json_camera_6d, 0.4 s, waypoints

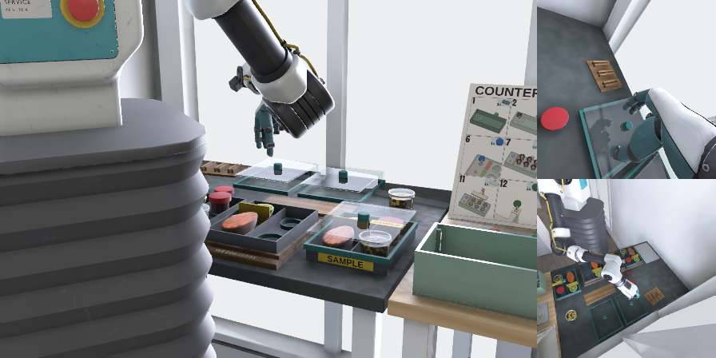R -6 -79 1449, 1 96 29, -23 -28 93, 66, tips 15 6 125, 24 87 126, 6 88 126, -10 41 66, -22 39 59. Base. Camera 439, -2 -96 -28
{"arm": {"position": [-0.006, -0.079, 1.449], "rotation": [-0.973, 0.078, -0.217, -0.230, -0.275, 0.933], "gripper": 0.066, "thumb": [0.015, 0.006, 0.125], "index": [0.024, 0.087, 0.126], "middle": [0.006, 0.088, 0.126], "ring": [-0.010, 0.041, 0.066], "little": [-0.022, 0.039, 0.059]}, "base": [0.000, 0.000, 0.000]}

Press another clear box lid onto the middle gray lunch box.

{"arm": {"position": [0.022, -0.092, 1.490], "rotation": [-0.999, 0.025, -0.020, -0.026, -0.284, 0.958], "gripper": 0.066, "thumb": [0.015, 0.006, 0.125], "index": [0.023, 0.087, 0.126], "middle": [0.006, 0.088, 0.126], "ring": [-0.010, 0.041, 0.065], "little": [-0.021, 0.039, 0.059]}, "base": [0.000, 0.000, 0.000]}
